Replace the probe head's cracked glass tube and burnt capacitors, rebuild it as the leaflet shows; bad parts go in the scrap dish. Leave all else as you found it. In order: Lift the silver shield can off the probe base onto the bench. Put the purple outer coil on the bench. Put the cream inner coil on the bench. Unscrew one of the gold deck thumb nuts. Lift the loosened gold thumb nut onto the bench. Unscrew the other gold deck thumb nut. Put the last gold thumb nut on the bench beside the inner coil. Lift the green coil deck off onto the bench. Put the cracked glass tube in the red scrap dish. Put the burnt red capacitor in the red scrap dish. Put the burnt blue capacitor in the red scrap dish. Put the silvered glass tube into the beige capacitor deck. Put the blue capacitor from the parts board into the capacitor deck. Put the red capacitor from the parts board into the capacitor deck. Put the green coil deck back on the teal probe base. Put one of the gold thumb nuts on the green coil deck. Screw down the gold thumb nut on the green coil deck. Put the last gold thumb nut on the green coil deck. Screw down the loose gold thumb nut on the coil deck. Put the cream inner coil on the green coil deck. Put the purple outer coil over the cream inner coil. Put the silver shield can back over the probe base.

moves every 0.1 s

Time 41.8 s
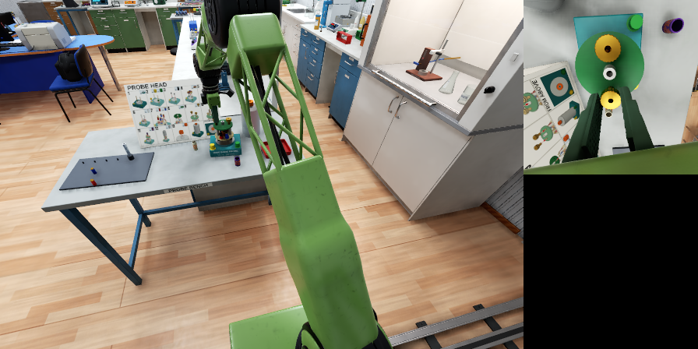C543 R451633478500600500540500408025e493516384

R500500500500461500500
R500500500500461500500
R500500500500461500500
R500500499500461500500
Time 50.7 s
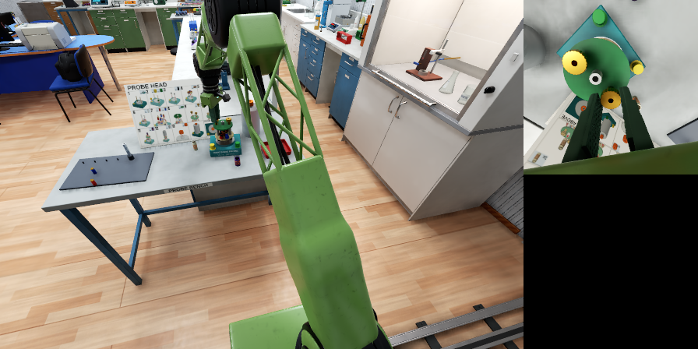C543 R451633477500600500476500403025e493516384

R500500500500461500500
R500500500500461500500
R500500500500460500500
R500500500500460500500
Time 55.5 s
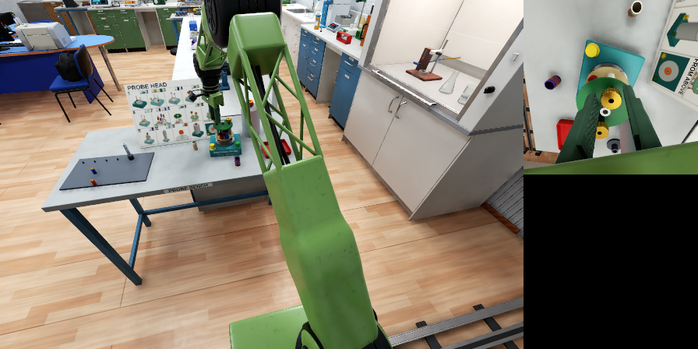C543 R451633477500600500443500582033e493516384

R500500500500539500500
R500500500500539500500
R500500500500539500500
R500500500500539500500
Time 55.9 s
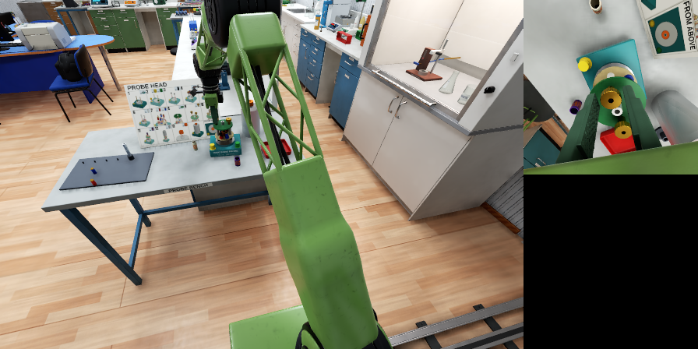C543 R451633477500600500500500600033e493516384

R500500500500539500500
R500500500500539500500
R500500500500539500500
R500500500500539500500
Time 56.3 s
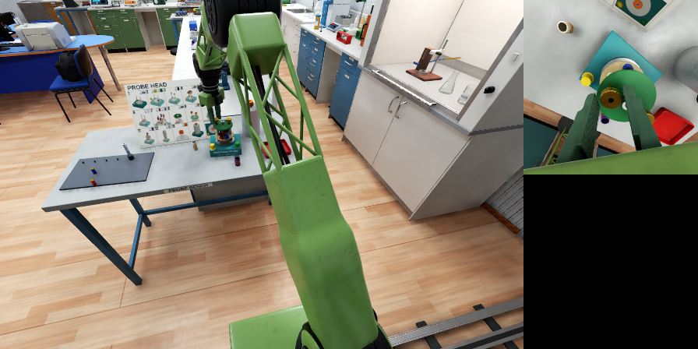C543 R451633477500600500557500582033e493516384

R500500500500539500500
R500500500500539500500
R500500500500539500500
R500500500500539500500
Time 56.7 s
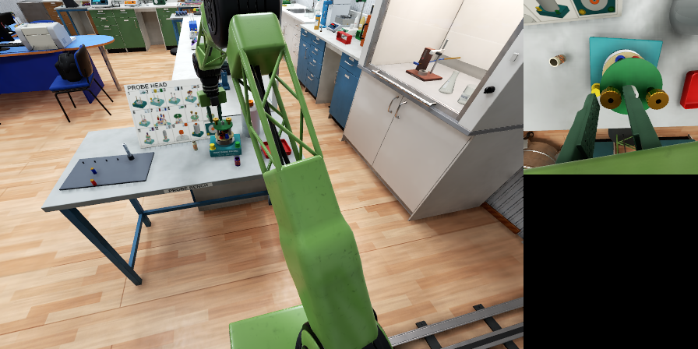C543 R451633477500600500593500536033e493516384

R500500500500539500500
R500500500500540500500
R500500500500540500500
R500500500500539501500
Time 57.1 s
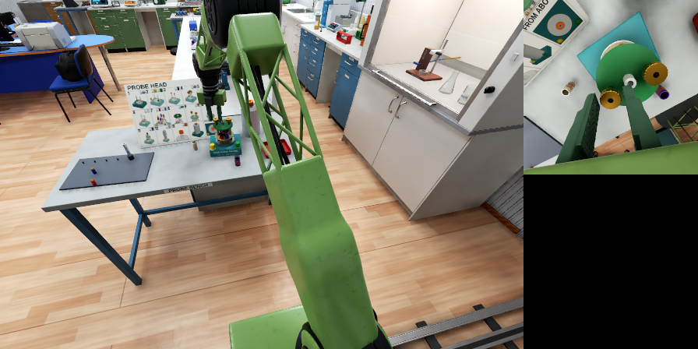C543 R451633477501600500597500475033e493516384

R500500500500539501500
R501500500500539500500
R500500500500539500500
R500500500500539500500
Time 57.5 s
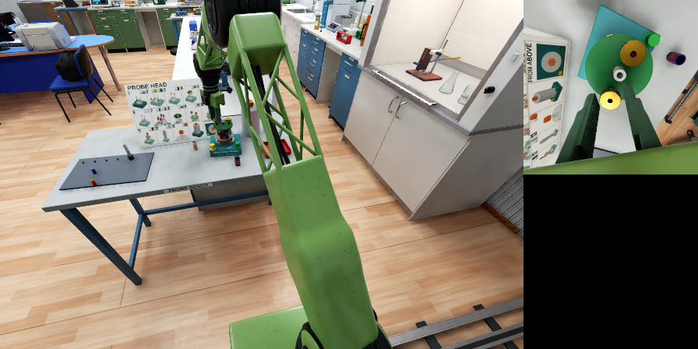C543 R451633477500600500566500425033e493516384

R500500500500539500500
R500500500500539500500
R500500500500539500500
R500500500500539500500
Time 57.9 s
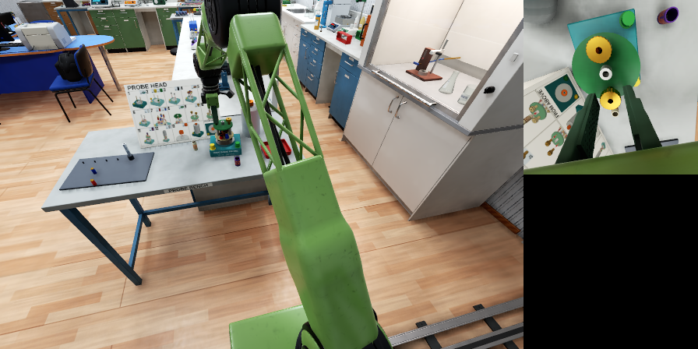C543 R451633477500600500512500401033e493516384

R500500500500539500500
R500500500500539500500
R500500500500539500500
R500500500500539500500
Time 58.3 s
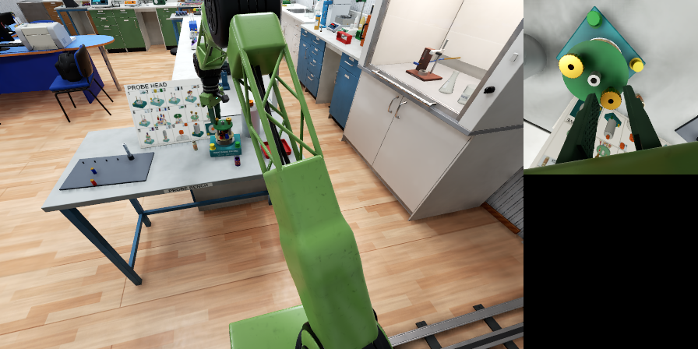C543 R451633477500600500453500412033e493516384

R500500500500530500500
R500499500500514500500
hold
hold
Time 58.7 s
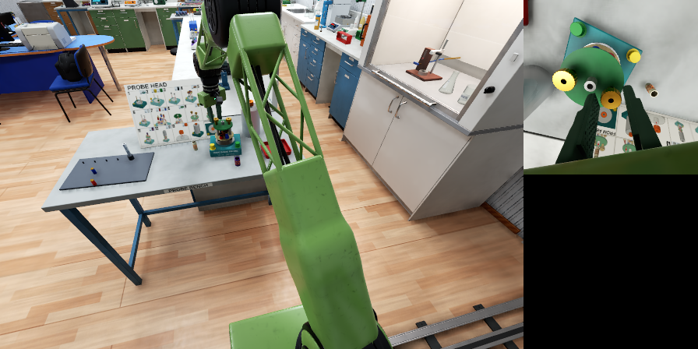C543 R451632477500600500431500428033e493516384

R500500500500500500485
hold
hold
hold
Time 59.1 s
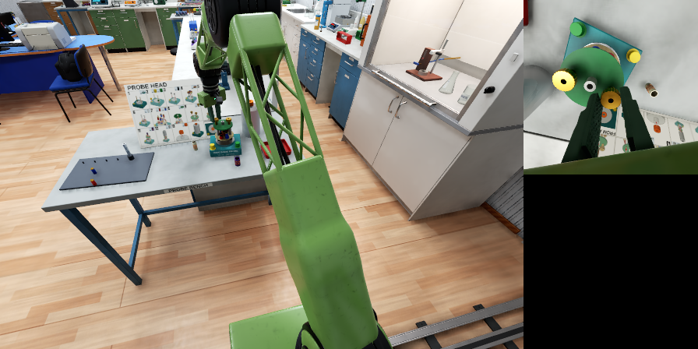C543 R451632477500600500431500428025e493516384

R500500500500497500500
R500500500500483500500
R500500500500468500504
R500500500500462500500
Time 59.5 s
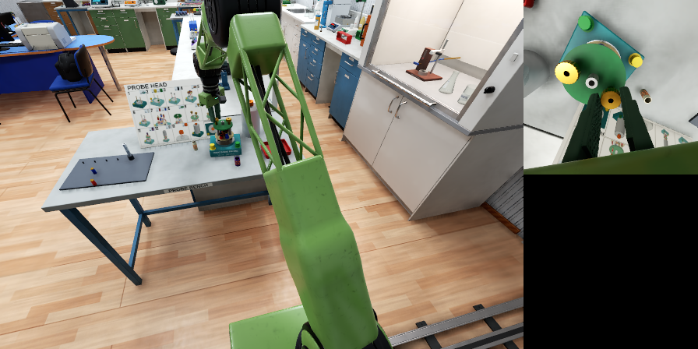C543 R451632477500600500451500413024e493516384

R500500500500461500500
R500500500500461500500
R500500500500461500500
R500500500500461500500
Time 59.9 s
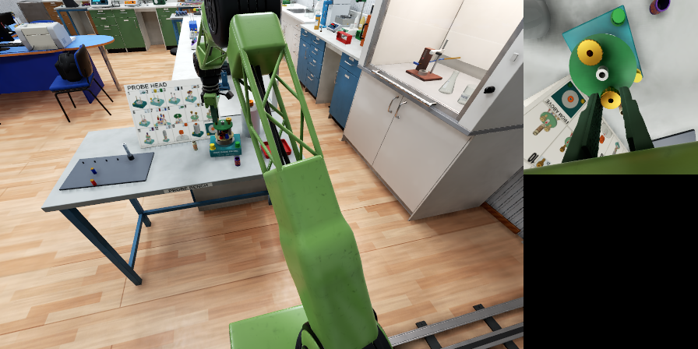C543 R451632478500600500509500400025e493516384

R500500500500461500500
R500500500500461500500
R500500499500461500500
R500500499500460500500
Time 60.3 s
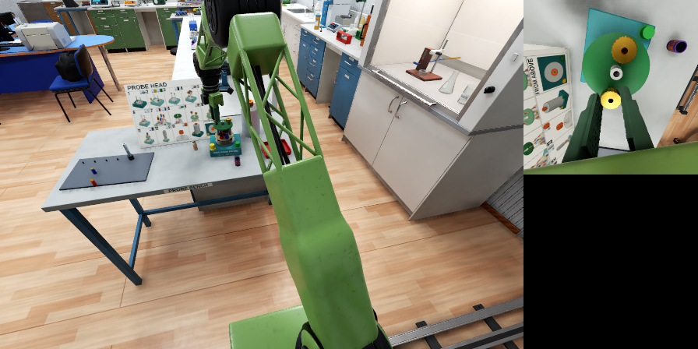C543 R451632478500600500564500423025e493516384

R500500499500460500500
R500500499500461500500
R500500499500461500500
R500500499500461500500
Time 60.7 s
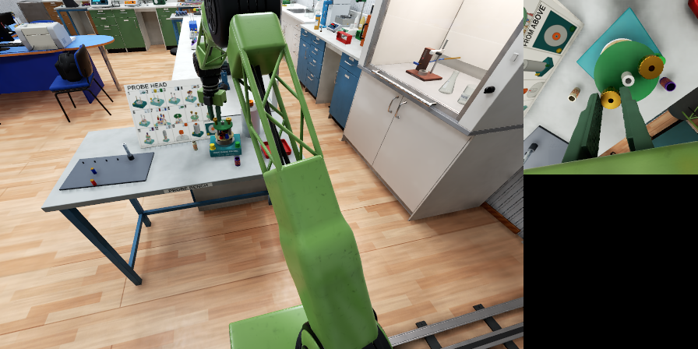C543 R451632478500600500594500466025e493516384

R500500499500461500500
R500500499500461500500
R500500499500461500500
R500500499500461500500
